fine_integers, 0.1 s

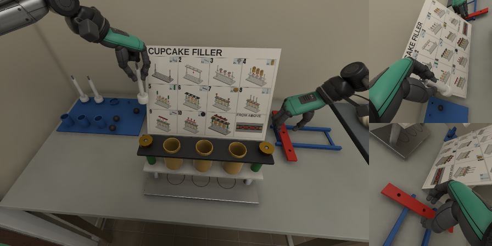R 572 -247 850, -1 0 -100, -9 100 0, 39, tips 15 20 124, 23 74 125, 7 73 125, -10 40 66, -21 40 59. L 525 231 1036, 1 1 -100, -69 73 0, 4, tips 15 -38 124, 23 -59 125, 6 -56 125, -10 -42 56, -22 -42 51. Base. Head 11 43. Camera 124 15 1321, 65 14 -75, 19 -98 -2
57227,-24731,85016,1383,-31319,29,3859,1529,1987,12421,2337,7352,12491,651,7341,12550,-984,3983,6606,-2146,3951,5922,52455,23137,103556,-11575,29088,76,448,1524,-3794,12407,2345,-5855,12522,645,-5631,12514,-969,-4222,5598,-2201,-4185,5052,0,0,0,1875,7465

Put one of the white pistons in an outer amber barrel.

57207,-24720,85034,1392,-31308,32,3840,1534,1974,12434,2353,7388,12485,654,7335,12553,-987,3976,6608,-2121,3948,5894,49811,18345,105017,-10330,29662,-39,0,1623,-5364,11806,2176,-4962,12216,596,-4845,12114,-983,-4171,5640,-2170,-4187,5045,2,8,1,1878,7465
